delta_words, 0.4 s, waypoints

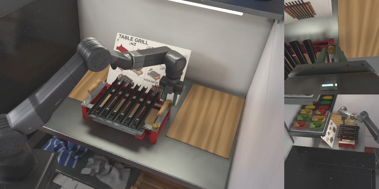R 183 867 1042, 0 100 0, 91 0 -42, 36. Base. Camera 982, 4 62 78, 100 -6 0

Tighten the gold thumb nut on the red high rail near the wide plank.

R right 0 ccw 48 B500500500
